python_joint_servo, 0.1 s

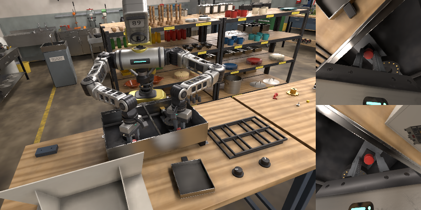R joints 82 6 -84 57 -100 90 -12, 544 -26 101, 0 0 -100, 89 -46 0, 42. L joints 80 42 -84 94 -98 90 17, 473 193 101, -1 0 -100, -58 -81 0, 26. Torso joints 478. Base. Camera 1240 114 689, -87 -2 -50, 1 100 -6
right.servo_j([1.432, 0.111, -1.465, 1.000, -1.739, 1.572, -0.206])
right.gripper.move(0.042)
left.servo_j([1.393, 0.732, -1.461, 1.647, -1.702, 1.579, 0.288])
left.gripper.move(0.026)
torso.move(0.478)
base.move(0.000, 0.000, 0.000)

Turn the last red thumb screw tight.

right.servo_j([1.442, 0.113, -1.485, 1.000, -1.720, 1.559, -0.703])
left.servo_j([1.401, 0.729, -1.469, 1.643, -1.696, 1.566, -0.189])
left.gripper.move(0.000)
